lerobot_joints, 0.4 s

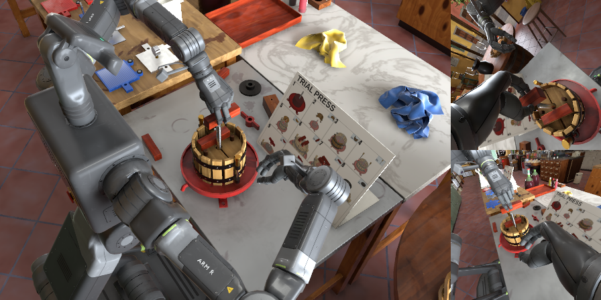R joints 37 78 -26 111 131 -75 -4, 320 -254 301, -48 47 -74, 71 71 0, 13, tips 15 33 124, 24 61 125, 6 61 126, -10 40 66, -21 39 60. L joints 109 34 -96 120 98 -50 -4, 349 -12 294, 18 3 -98, -1 100 3, 23, tips 15 -27 124, 24 -65 125, 7 -65 125, -11 -43 56, -22 -42 51. Torso joints 340. Base. Camera -122 -719 1185, 36 51 -78, 81 -58 0
{"right_j1.pos": 36.7, "right_j2.pos": 77.9, "right_j3.pos": -26.0, "right_j4.pos": 111.1, "right_j5.pos": 130.6, "right_j6.pos": -75.2, "right_j7.pos": -4.3, "right_grip.pos": 14, "right_thumb_x.pos": 15.3, "right_thumb_y.pos": 32.6, "right_thumb_z.pos": 124.3, "right_index_x.pos": 23.7, "right_index_y.pos": 61.2, "right_index_z.pos": 125.2, "right_middle_x.pos": 6.5, "right_middle_y.pos": 60.6, "right_middle_z.pos": 125.8, "right_ring_x.pos": -9.8, "right_ring_y.pos": 40.0, "right_ring_z.pos": 65.8, "right_little_x.pos": -21.1, "right_little_y.pos": 38.8, "right_little_z.pos": 59.8, "left_j1.pos": 109.3, "left_j2.pos": 33.7, "left_j3.pos": -96.4, "left_j4.pos": 120.5, "left_j5.pos": 97.6, "left_j6.pos": -49.6, "left_j7.pos": -4.5, "left_grip.pos": 24, "left_thumb_x.pos": 15.2, "left_thumb_y.pos": -26.5, "left_thumb_z.pos": 124.2, "left_index_x.pos": 23.9, "left_index_y.pos": -64.6, "left_index_z.pos": 125.4, "left_middle_x.pos": 6.6, "left_middle_y.pos": -64.9, "left_middle_z.pos": 125.1, "left_ring_x.pos": -10.5, "left_ring_y.pos": -42.6, "left_ring_z.pos": 55.9, "left_little_x.pos": -22.0, "left_little_y.pos": -41.6, "left_little_z.pos": 51.1, "t1.pos": 339.9, "forward.pos": 0.0, "left.pos": 0.0, "turn_left.pos": 0.0}

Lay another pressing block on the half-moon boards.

{"right_j1.pos": 36.8, "right_j2.pos": 77.8, "right_j3.pos": -26.0, "right_j4.pos": 111.3, "right_j5.pos": 130.6, "right_j6.pos": -75.1, "right_j7.pos": -4.0, "right_grip.pos": 14, "right_thumb_x.pos": 15.3, "right_thumb_y.pos": 32.1, "right_thumb_z.pos": 124.2, "right_index_x.pos": 23.7, "right_index_y.pos": 61.3, "right_index_z.pos": 125.6, "right_middle_x.pos": 6.5, "right_middle_y.pos": 59.9, "right_middle_z.pos": 125.4, "right_ring_x.pos": -9.9, "right_ring_y.pos": 40.2, "right_ring_z.pos": 65.6, "right_little_x.pos": -20.8, "right_little_y.pos": 38.7, "right_little_z.pos": 59.9, "left_j1.pos": 103.9, "left_j2.pos": 29.2, "left_j3.pos": -103.0, "left_j4.pos": 121.6, "left_j5.pos": 83.5, "left_j6.pos": -43.1, "left_j7.pos": 4.3, "left_grip.pos": 9, "left_thumb_x.pos": 16.7, "left_thumb_y.pos": -40.9, "left_thumb_z.pos": 120.3, "left_index_x.pos": 22.7, "left_index_y.pos": -56.7, "left_index_z.pos": 123.3, "left_middle_x.pos": 6.1, "left_middle_y.pos": -58.7, "left_middle_z.pos": 122.7, "left_ring_x.pos": -10.7, "left_ring_y.pos": -42.8, "left_ring_z.pos": 55.6, "left_little_x.pos": -21.3, "left_little_y.pos": -40.8, "left_little_z.pos": 52.0, "t1.pos": 339.5, "forward.pos": 0.1, "left.pos": 0.1, "turn_left.pos": 0.0}
